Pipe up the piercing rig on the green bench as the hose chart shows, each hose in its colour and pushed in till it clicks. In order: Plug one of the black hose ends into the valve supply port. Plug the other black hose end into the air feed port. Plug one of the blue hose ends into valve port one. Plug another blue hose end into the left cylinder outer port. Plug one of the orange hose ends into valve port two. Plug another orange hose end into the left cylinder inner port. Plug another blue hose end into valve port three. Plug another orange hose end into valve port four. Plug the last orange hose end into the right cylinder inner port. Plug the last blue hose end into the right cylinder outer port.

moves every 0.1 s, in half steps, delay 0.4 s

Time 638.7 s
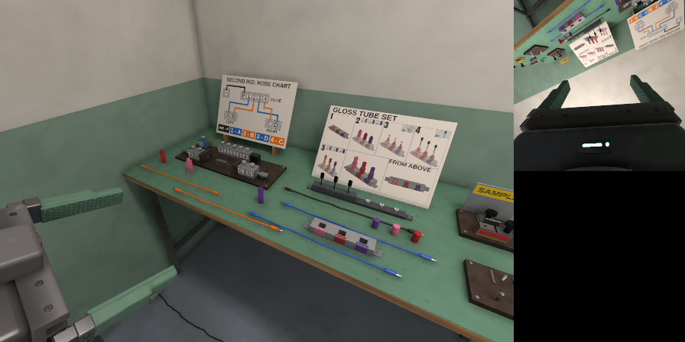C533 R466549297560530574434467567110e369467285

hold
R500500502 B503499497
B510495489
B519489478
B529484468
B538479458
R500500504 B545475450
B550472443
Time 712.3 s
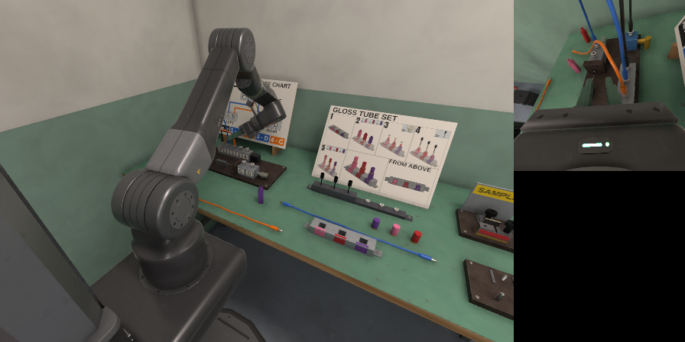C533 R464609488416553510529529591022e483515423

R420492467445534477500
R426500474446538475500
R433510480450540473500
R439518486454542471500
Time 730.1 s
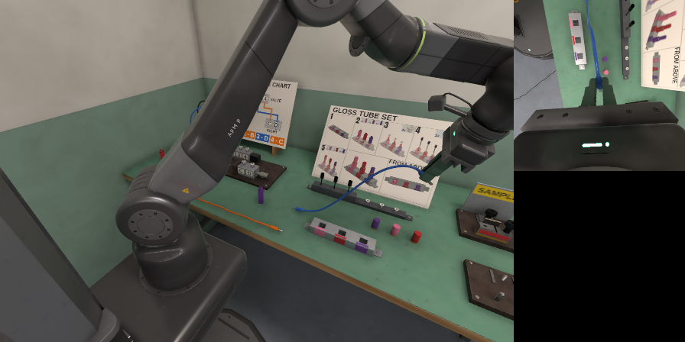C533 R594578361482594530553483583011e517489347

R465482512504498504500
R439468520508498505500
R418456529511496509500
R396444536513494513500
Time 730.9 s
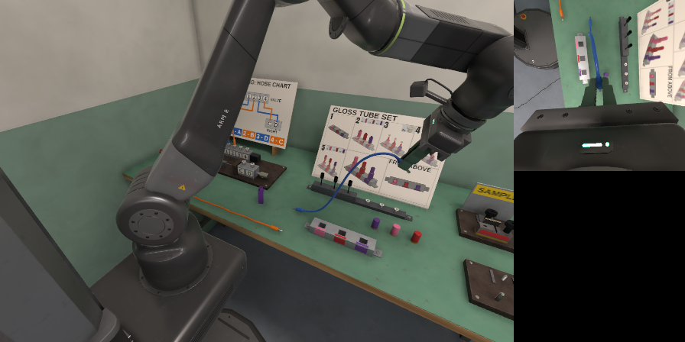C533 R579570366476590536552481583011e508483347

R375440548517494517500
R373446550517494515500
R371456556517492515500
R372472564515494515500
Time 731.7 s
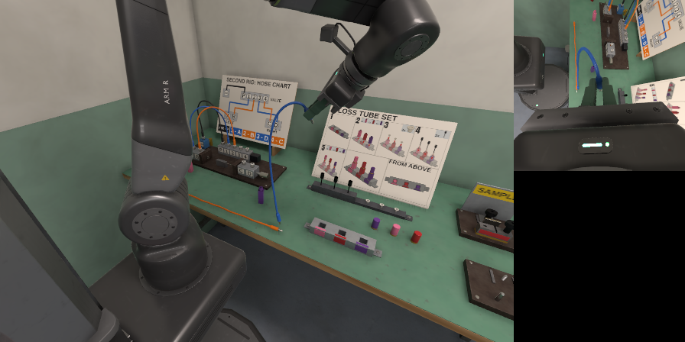C533 R522546388452571552549472582011e465466343

R387532581511496509500
R391536581509498509500
R393536579509498509500
R391536581510498507500
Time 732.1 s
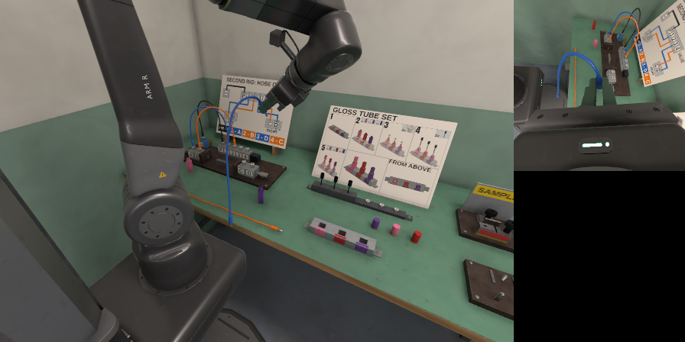C533 R499548402446563556549470582011e455465341

R391538581510498507500
R393538579508496507500
R399538580509496509500
R413548587507494510500
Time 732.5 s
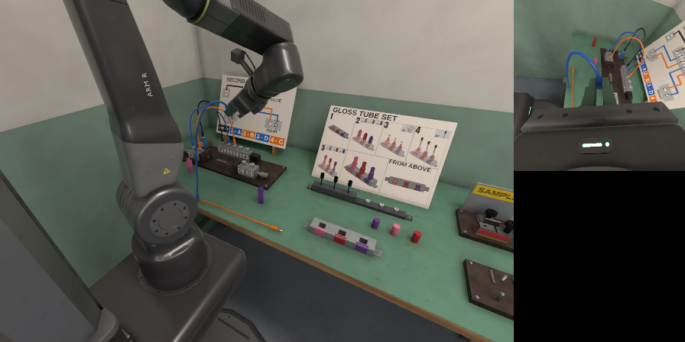C533 R475556419440555558549468581011e451465340

R436560592502492508500
R476570592496488506500
R511574585494484504500
R539574578490482505500
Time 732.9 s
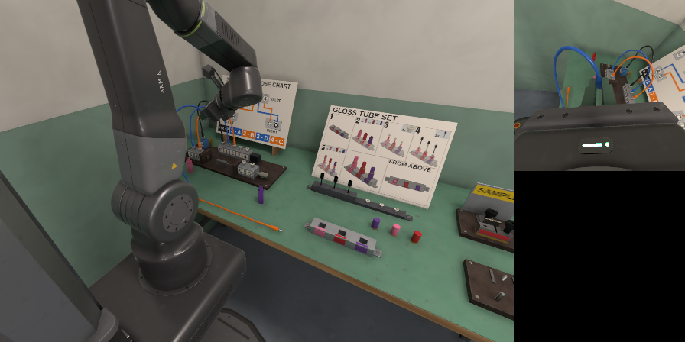C533 R452564436435548559548466581011e455465347

R555572573488482505500
R560564570488484505500
R558558571486484505500
R558552571484484507500
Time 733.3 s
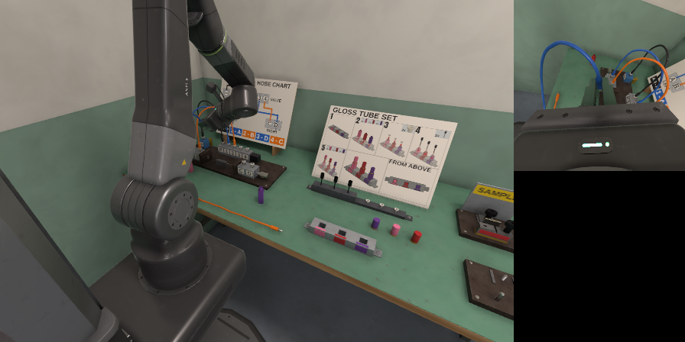C533 R448580455427546551541470586011e465473375

R559546573485484509500
R559540573485484511500
R556538571485484511500
R550538565487486509500
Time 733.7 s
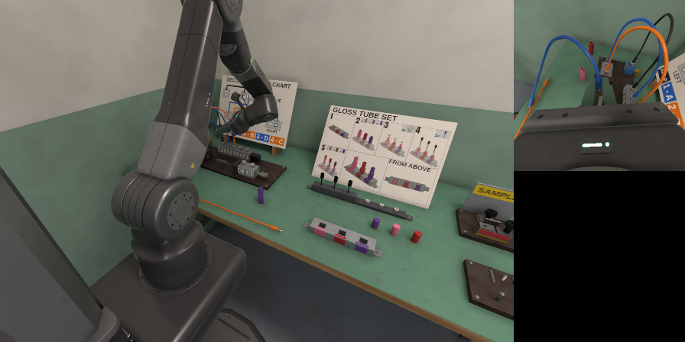C533 R461593471419548535530481594011e477488399

R543540553488490507500
R526544532492494504500
R511546513
R502534504
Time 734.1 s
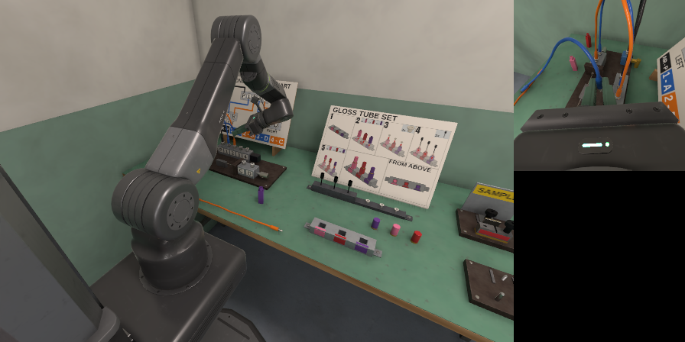C533 R474603488413545518518495598011e487509416

R500520500
R500508498
hold
hold
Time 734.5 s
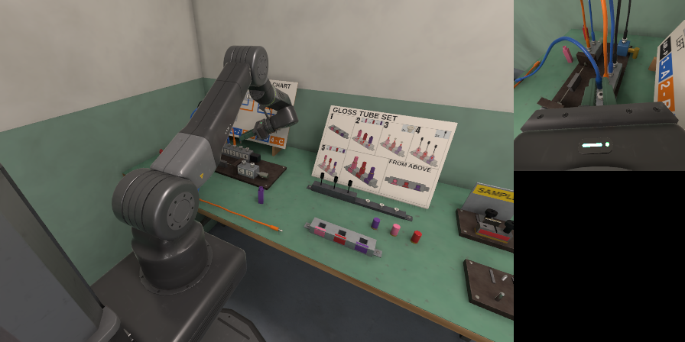C533 R479613494411543512514501599011e492526425

hold
hold
hold
R500498498
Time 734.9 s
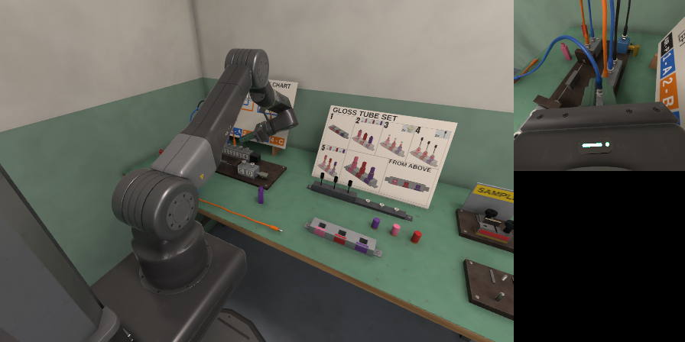C533 R479614494411543513514500599011e492527426

hold
hold
R500502498500500506500
R498506496503500510500
R498512496
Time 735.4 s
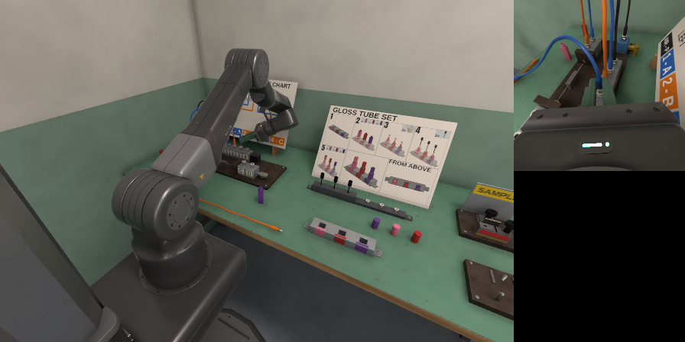C533 R479614494411543513514500599011e492527426

R498514496500500502500
R498510498
hold
hold
R500512498
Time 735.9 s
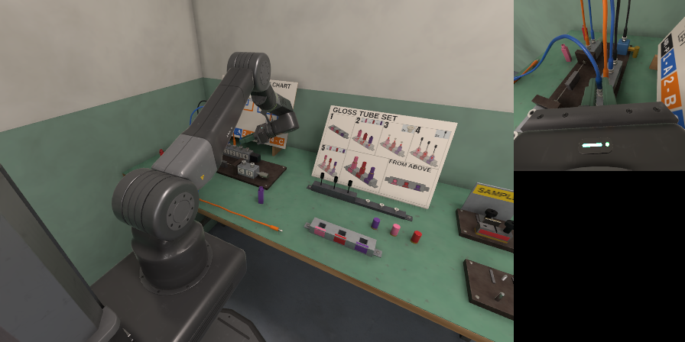C533 R479616494409539513514500599011e494531427

R500520498
R500524498
R498526498
R498528498
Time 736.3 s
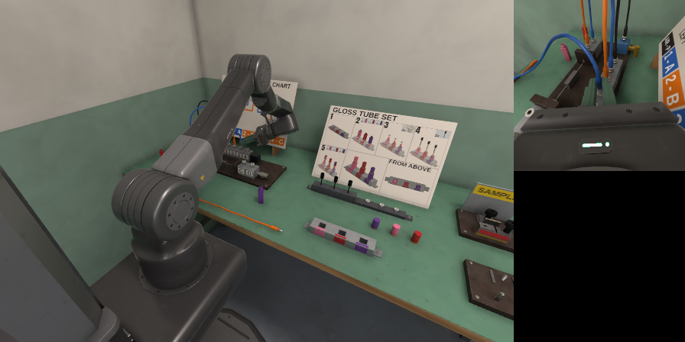C533 R479617494409539513514500599011e494531427

R498522498
hold
hold
R498512498
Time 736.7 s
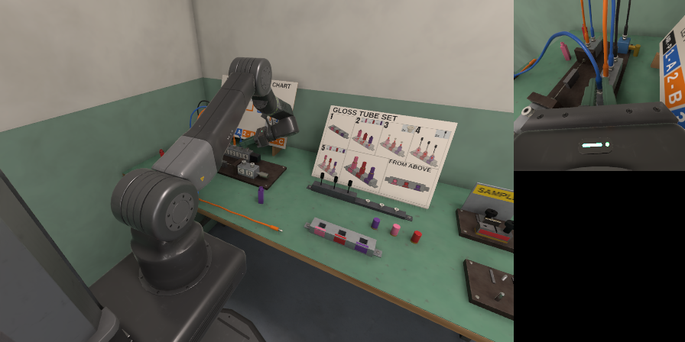C533 R479619494408538513514500599011e494534428

R500504498
R500498498
R500496498
R500494498
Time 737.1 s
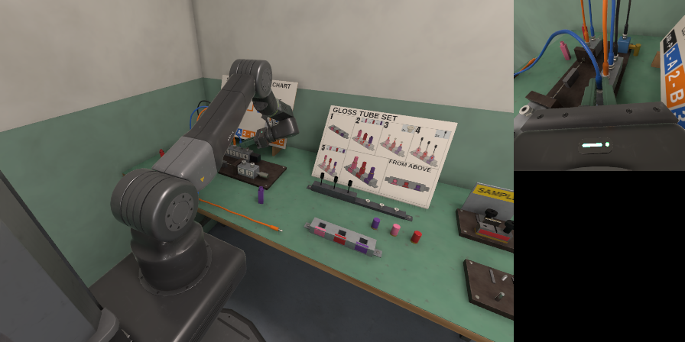C533 R479620494408537513514500599011e495534428

hold
hold
R500498498
hold
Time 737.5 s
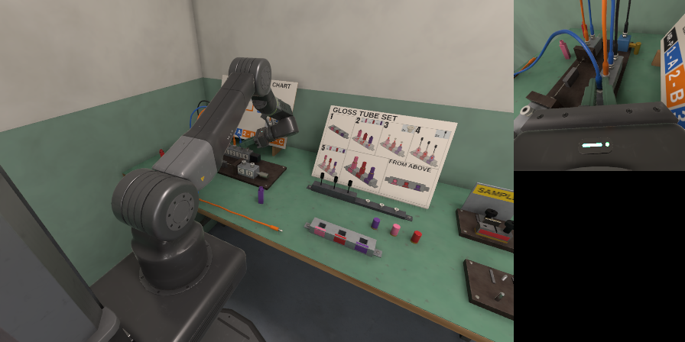C533 R479620494409539513514500599011e494533427

hold
hold
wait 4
R500498498500500500512
hold
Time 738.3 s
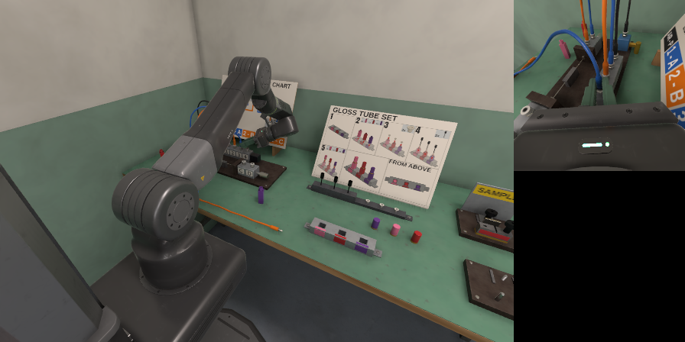C533 R479620494409539513514500599011e494533427

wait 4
R502498498
R512490495
R525482490
R543472479496502496500
R550468463487504491500
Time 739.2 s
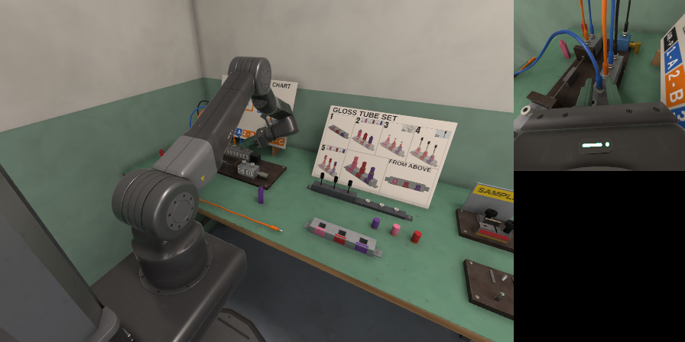C533 R479620494409539513514500599023e494533427

R526472430473508478500
R496484398460512466500
R483486381453514459500
R482486375449516457503
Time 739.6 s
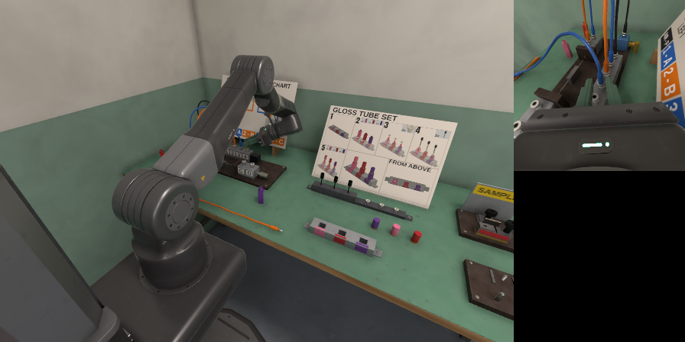C533 R484616492409540513515502599023e496531425

R482486373447516455500
R484486369447516453500
R486488369449514453500
R490492368451512451500
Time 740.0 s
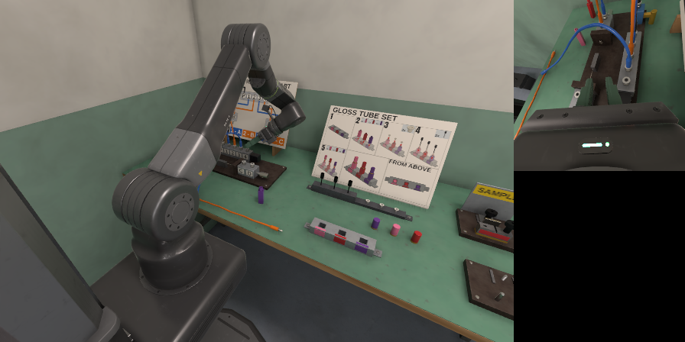C533 R487612473422562507526522594023e491510415

R494500366455512447500
R498506368460508442500
R508520371468502438500
R519534379478496437500
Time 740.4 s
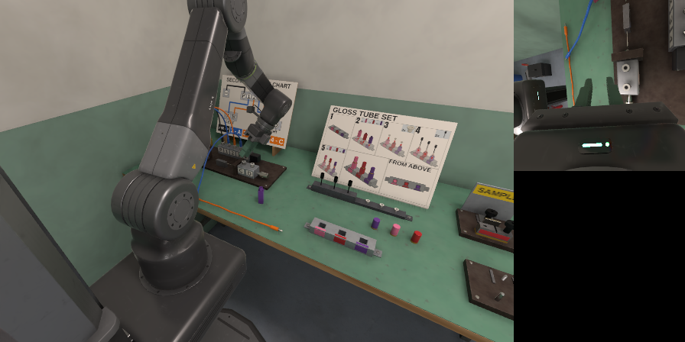C533 R484609445447584488549542576026e477491402

R535544386490490442500
R552550397499484450500
R559550414508480463500
R558544434512478475500
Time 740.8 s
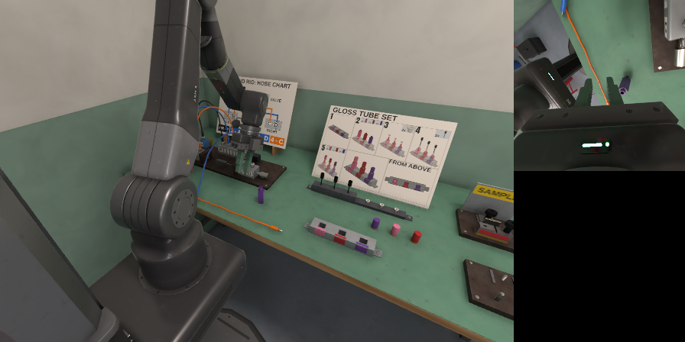C533 R485611417483592465571536561026e465481393

R543534453511482485500
R526524468509488491500
R511512483
hold
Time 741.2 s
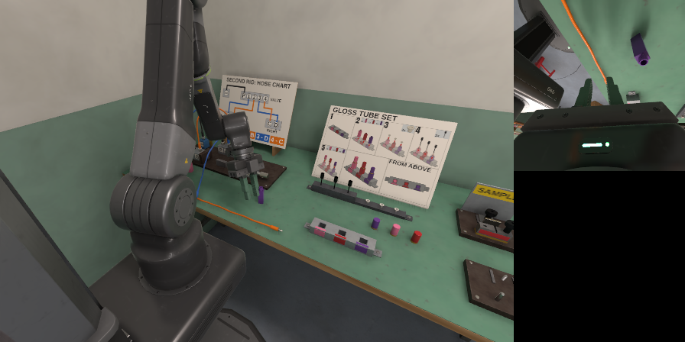C533 R495621395520591464573510567026e463482394

hold
R506504496498496496497
R511510489491492491500
R521516481485486481500
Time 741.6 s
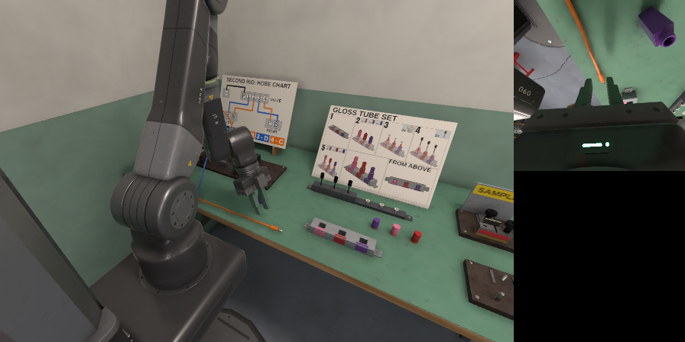C533 R502627388530591472567501574026e471484395

R529522476482482473500
R530526474480480471500
R529528476480480473500
R521532483487484481500
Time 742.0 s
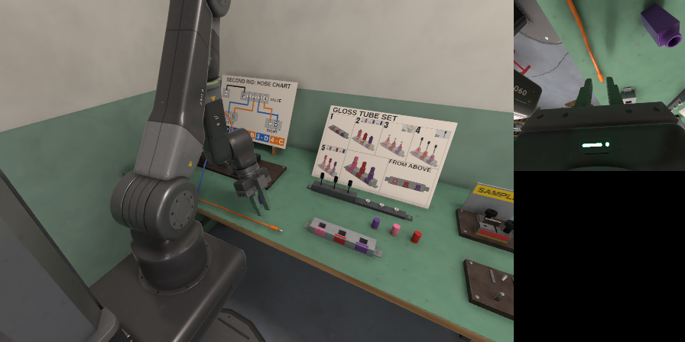C533 R503628387534590471565500576026e472486397

R509532491493490488500
R504522496
R500512498500500500478
R500506498
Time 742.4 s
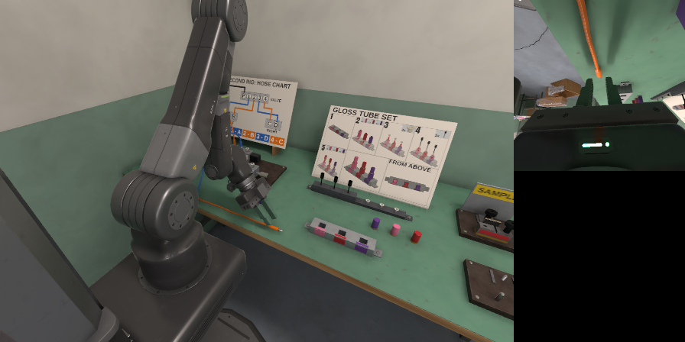C533 R510633382555576465554500584023e480499410

R500502498500500500500
R500502498
hold
hold
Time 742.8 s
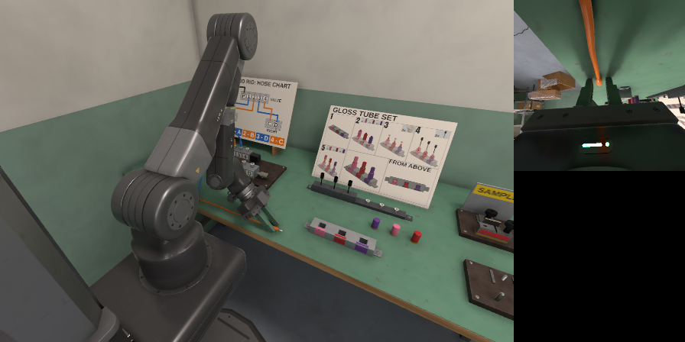C533 R511639381560572465550500587023e485508417

hold
hold
R500486500
R498468502
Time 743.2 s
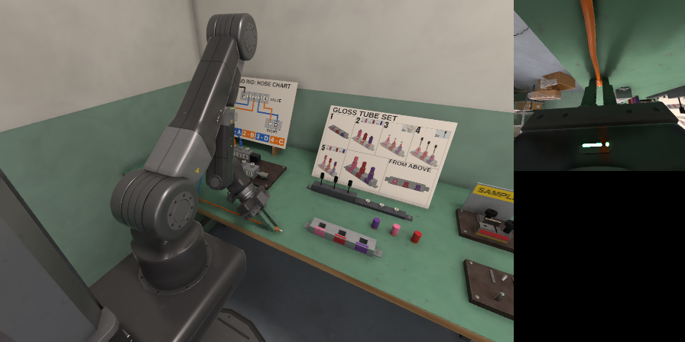C533 R511639381561572465550500587011e484508417

R484442507494504500500
R471426516488510499500
R455426525482514501500
R446434527478516503500
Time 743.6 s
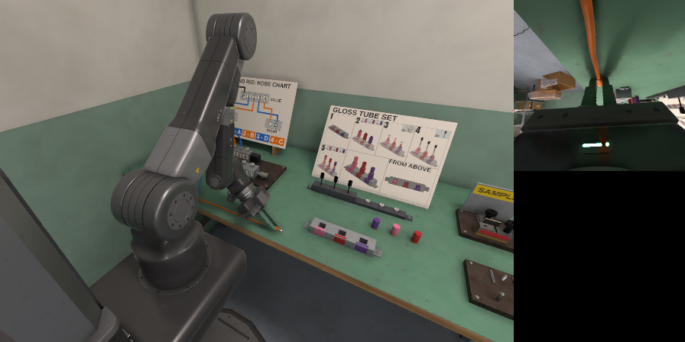C533 R511637382560572465550500587011e482504414

R438436530478518507500
R422430539481518523500
R405424548488518541500
R395424553498516558500
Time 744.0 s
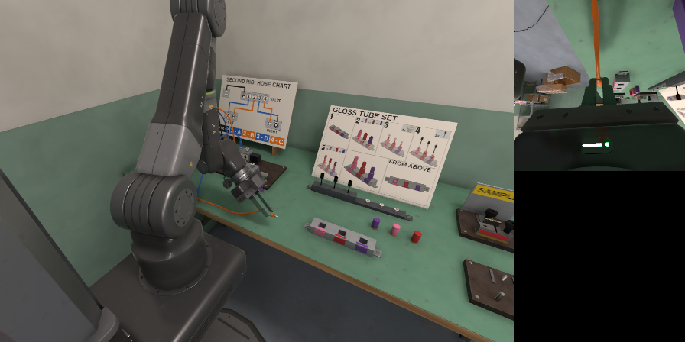C533 R506624385558569456555507583011e464493409

R395426553508512570500
R405422550519504575500
R418416543529496574500
R440410534540488570500
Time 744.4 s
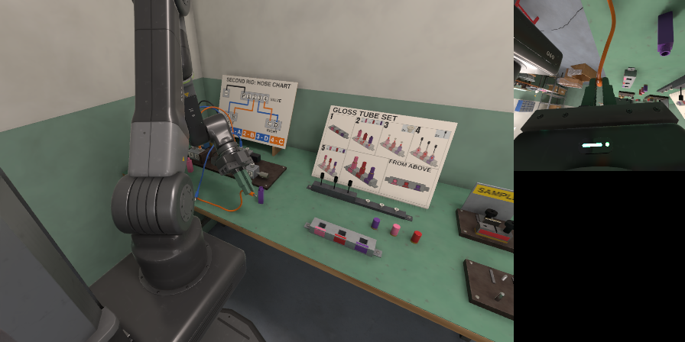C533 R486607395536572441561529573010e450479392

R461404522548480565500
R479400513556474559500
R491402509559472552500
R500404508561470546500
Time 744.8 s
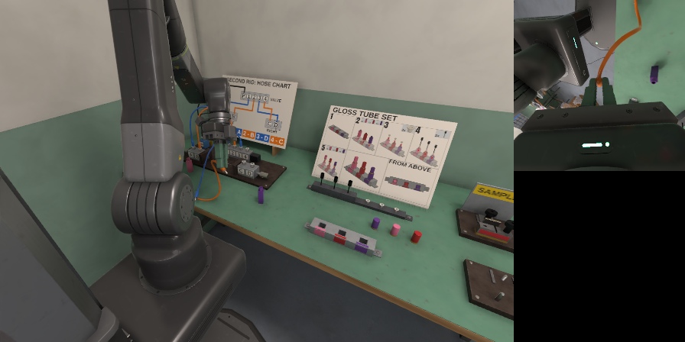C533 R467590405492588453540546579010e452469368

R511406513563470544500
R524416529563470542500
R537434548558472538500
R553476577542480527500
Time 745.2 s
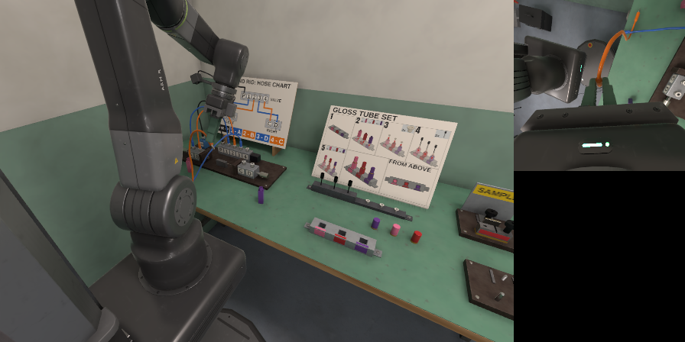C533 R463569407459590486507518598011e451465344

R564518598525490514500
R559546607511498509500
R547556605502504506500
R530562600496510504500
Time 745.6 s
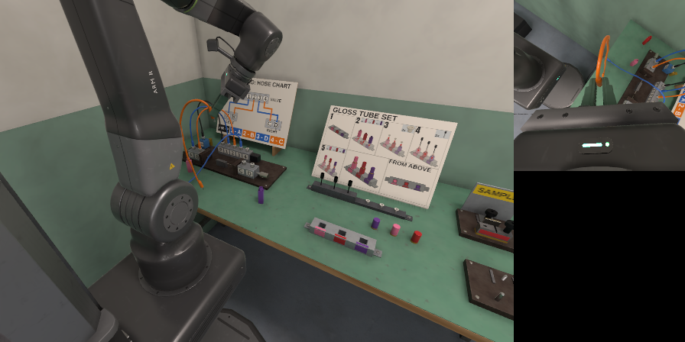C533 R468553413436576510489478597011e452465343

R520566595490512505500
R516568589486512505500
R513572587486514505500
R511572583484514505500
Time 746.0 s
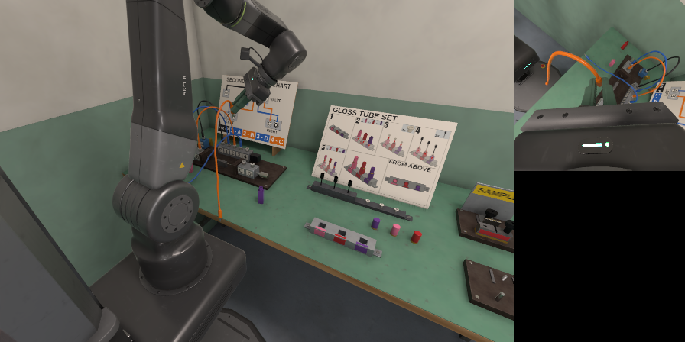C533 R480560435429569516488466593011e468471366

R509572582482512503500
R507574580482510503500
R507574578482510503500
R507572576482510503500
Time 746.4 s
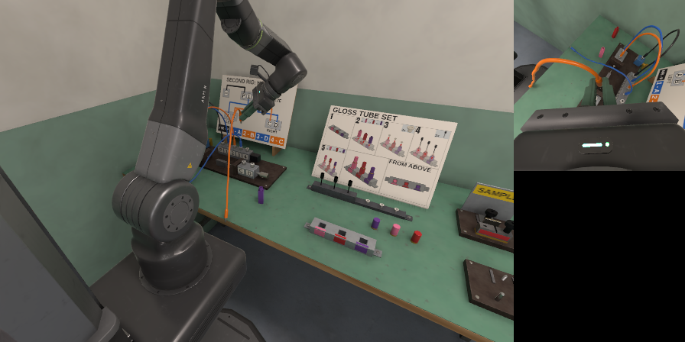C533 R484575456428567516497474596011e478481386

R508570572482510503500
R506568562484508503500
R503566550488508503500
R502558530492506500500
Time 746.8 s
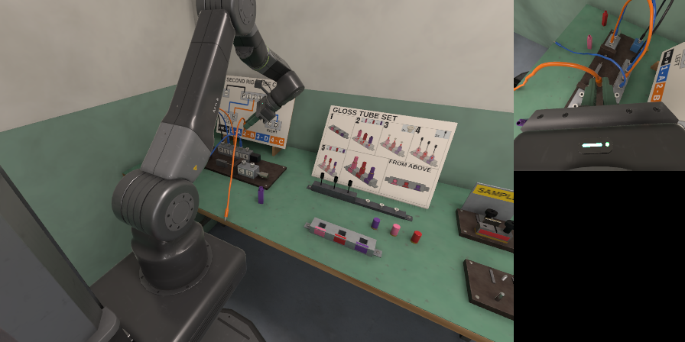C533 R487592476427567512506488599011e485500409

R501550512
R498534500
R498520498500500500500
R500508498
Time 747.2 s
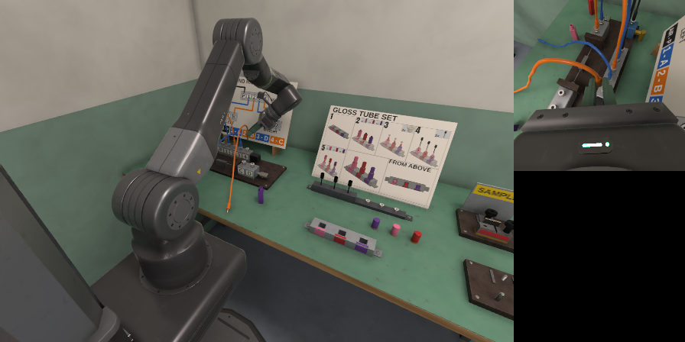C533 R488605487426566509511498599011e488512418

hold
hold
hold
hold
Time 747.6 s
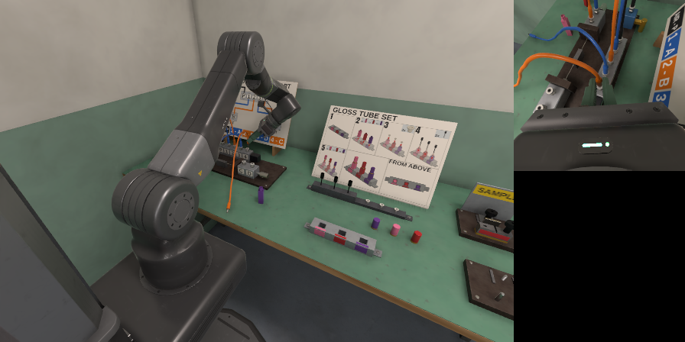C533 R488613489426567509512500599011e489518421

hold
hold
hold
hold
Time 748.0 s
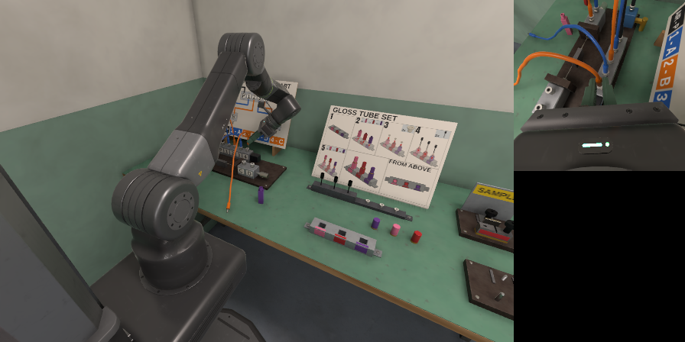C533 R488614489426567509512500599011e489518422

hold
hold
hold
hold
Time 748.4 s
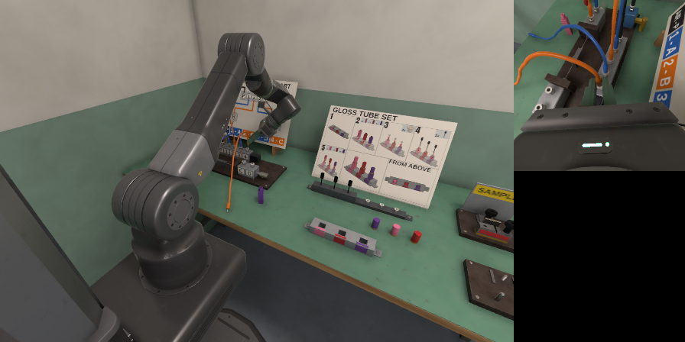C533 R488614489426567509512500599011e489518422

R496500498500500506500
R492502498503500510500
R496504498
R498506498500500502500
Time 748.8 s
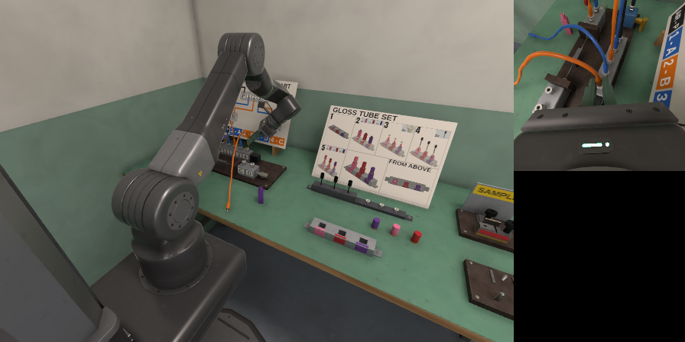C533 R488614489426567509512500599011e489518422

R500512498
R500514498
R500510498
hold
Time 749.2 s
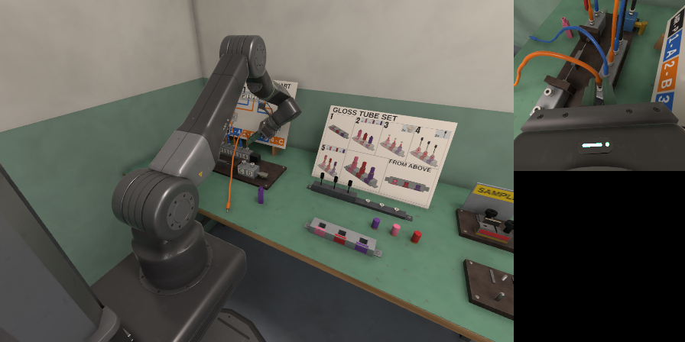C533 R487615489423563509512500599011e490520422

hold
hold
hold
R498510498
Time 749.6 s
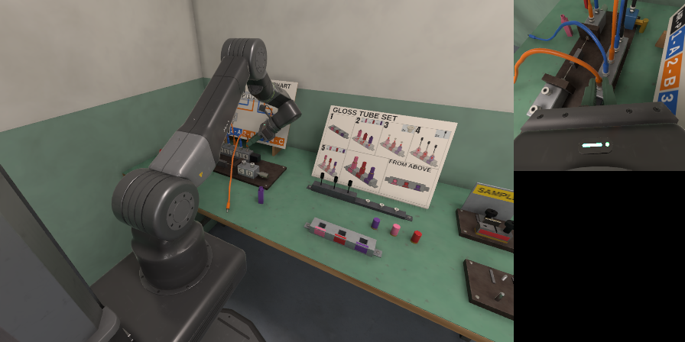C533 R487617489423563509512500599011e491521423

R498520498
R498524498
R498526498
R498532498
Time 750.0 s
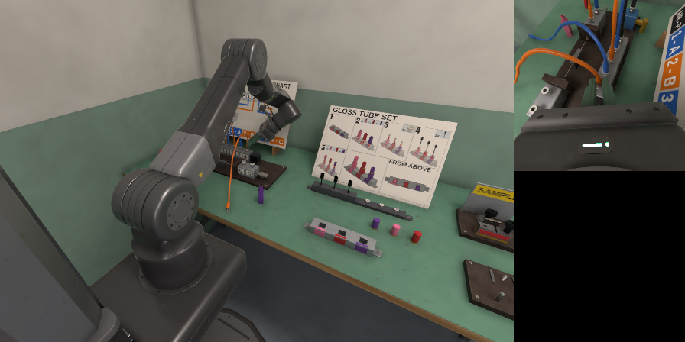C533 R487617489423563509512500599011e491522423

R496534498
hold
hold
R498524498
